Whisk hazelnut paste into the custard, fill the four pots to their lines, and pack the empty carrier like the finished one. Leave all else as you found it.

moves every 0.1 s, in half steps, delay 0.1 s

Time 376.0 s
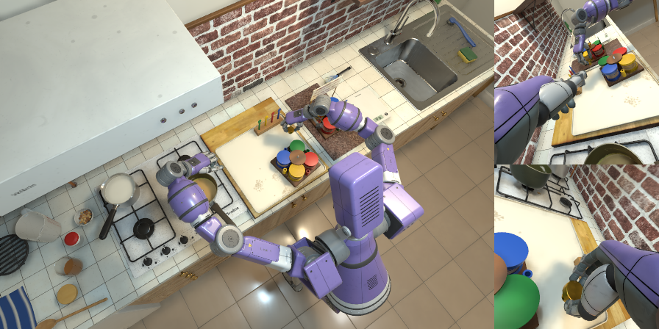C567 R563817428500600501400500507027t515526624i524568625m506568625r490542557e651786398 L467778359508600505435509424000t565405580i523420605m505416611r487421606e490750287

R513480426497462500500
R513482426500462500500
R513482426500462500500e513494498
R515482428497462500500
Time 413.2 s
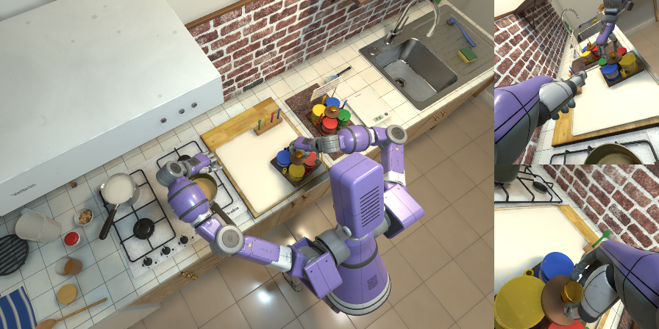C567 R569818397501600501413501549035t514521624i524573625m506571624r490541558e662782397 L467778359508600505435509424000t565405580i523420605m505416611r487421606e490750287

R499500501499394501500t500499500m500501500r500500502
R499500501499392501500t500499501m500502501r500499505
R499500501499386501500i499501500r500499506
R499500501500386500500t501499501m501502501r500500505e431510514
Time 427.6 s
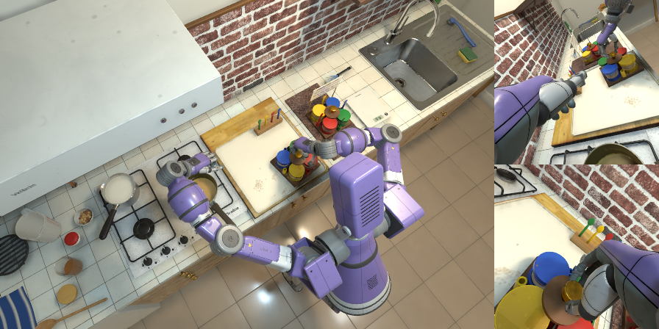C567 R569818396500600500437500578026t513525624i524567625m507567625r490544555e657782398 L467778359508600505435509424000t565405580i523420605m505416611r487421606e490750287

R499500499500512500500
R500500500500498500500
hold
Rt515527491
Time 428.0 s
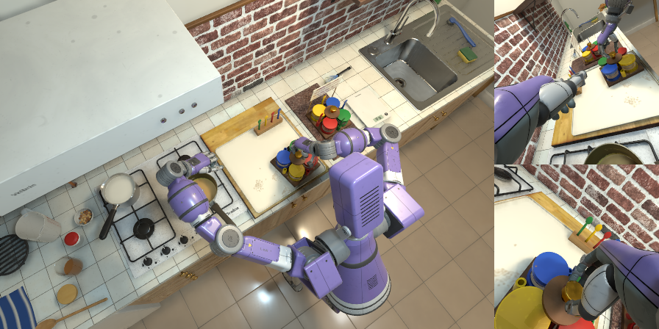C567 R569818396500600500438500578027t514525624i524567625m506567625r490544555e656782398 L467778359508600505435509424000t565405580i523420605m505416611r487421606e490750287

hold
hold
Rt511521494i497489497m499491497
Rt504507499i499496499m500497499
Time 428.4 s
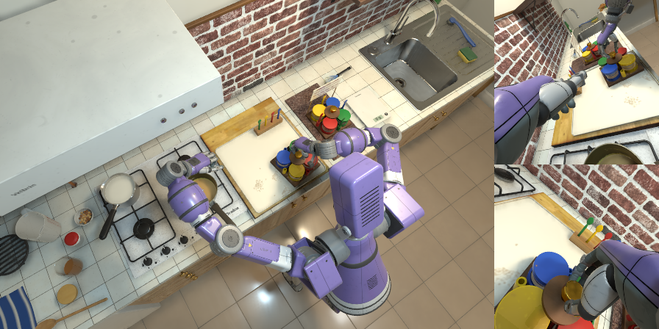C567 R569818396500600500438500578027t515525624i524567625m506567625r490544555e656782398 L467778359508600505435509424000t565405580i523420605m505416611r487421606e490750287

Rt500499500i500501500m500501500
Rt500499500
Rt500499500i500502500m500502500
Rt500498500i500502500m500502500
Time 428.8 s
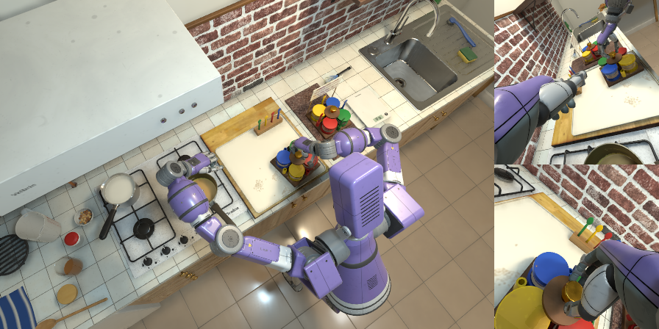C567 R569818396500600500438500579031t514523625i525569625m506568625r490544555e656782398 L467778359508600505435509424000t565405580i523420605m505416611r487421606e490750287

Rt501494500i500506500m500506500r500499502
Rt501494500i500507500m500507500r500498505
Rt501496500i499505500m500504500r500497506
Rt500499500m500502500r500498507
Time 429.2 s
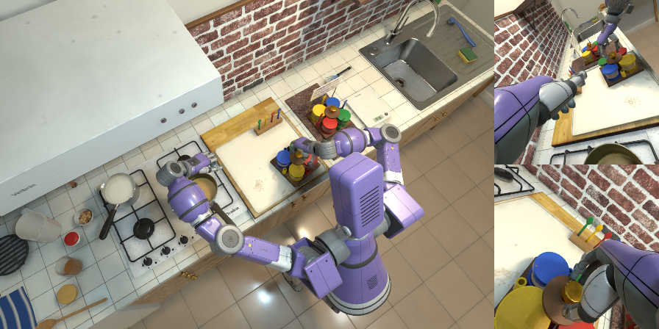C567 R569818396500600500438500579042t515518625i525575625m506575625r490542559e656782398 L467778359508600505435509424000t565405580i523420605m505416611r487421606e490750287

Rt500501500i499500500r500499505
Rr500500504
hold
hold
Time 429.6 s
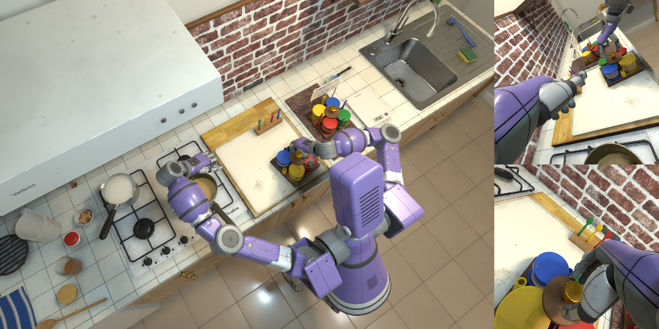C567 R569818396500600500438500579043t515518625i523576625m506575625r490541565e656782398 L467778359508600505435509424000t565405580i523420605m505416611r487421606e490750287

R500482500
R501464501
R500446503
R500442500
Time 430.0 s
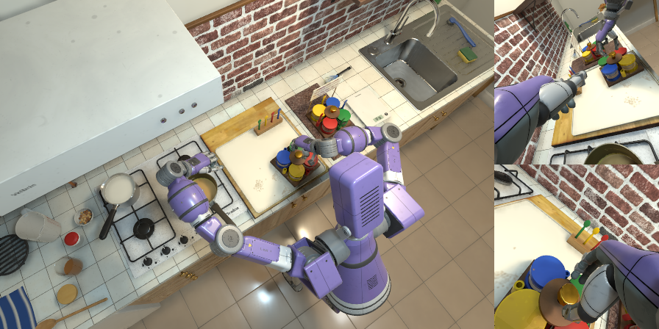C567 R569813396500600500439500579042t515518625i523576625m506575625r490541565e656781398 L467778359508600505435509424000t565405580i523420605m505416611r487421606e490750287

R500444500
R500458500
R500476500
hold
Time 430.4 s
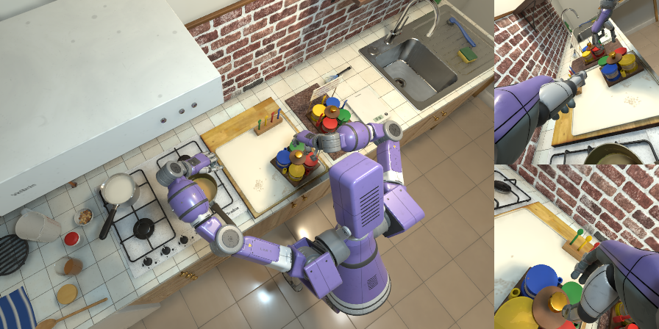C567 R569803397500600500438500579042t515518625i523576625m506575625r490541565e654776398 L467778359508600505435509424000t565405580i523420605m505416611r487421606e490750287

hold
hold
Rt500499500i500501500m500499500
Rt500493501i499509502m499491497
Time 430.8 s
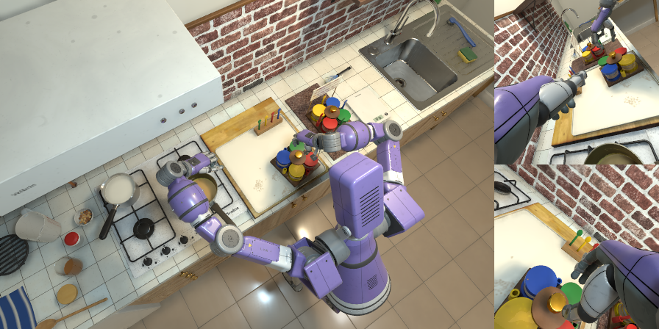C567 R569802397500600500438500579042t515518625i523576625m506575625r490541565e654775398 L467778359508600505435509424000t565405580i523420605m505416611r487421606e490750287

Rt500482501i496520501m499475480
Rt500474499i493523499m499469459
Rt500476498i494521497m500478458
Rm500492471
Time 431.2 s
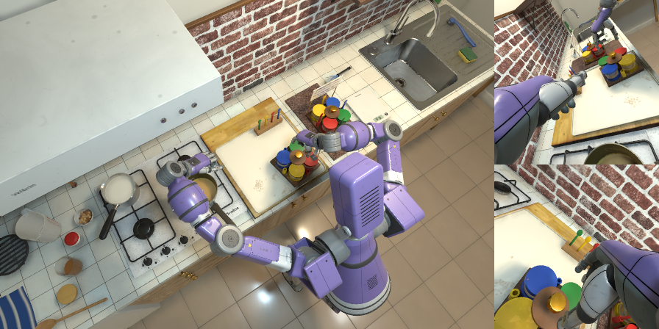C567 R569802396500600500438500579058t515498625i519597626m505546596r490541565e654775398 L467778359508600505435509424000t565405580i523420605m505416611r487421606e490750287

Ri498506498m501499490
Rm501500495
hold
hold
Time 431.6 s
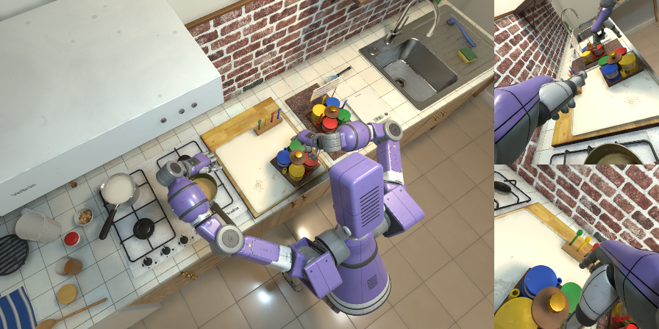C567 R569802397500600500438500579071t515488623i516606624m506543576r490541565e654775398 L467778359508600505435509424000t565405580i523420605m505416611r487421606e490750287

R483502520t500510502i499489502m500500499
R464504540t500515502i499484502e477498503
R446508559t500516501i500483501e460496503
R433508572t500512500i500488500
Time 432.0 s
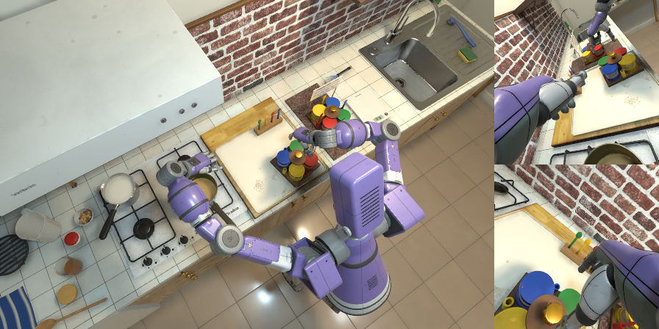C567 R564803402501600500438501579055t515499625i515593625m506543575r490541565e652775399 L467778359508600505435509424000t565405580i523420605m505416611r487421606e490750287

R429510576t500510500i500488500
R428512580501498501500t500512500i500487500
R428512580t500513500i500488500
R428510580t500510500i500488500
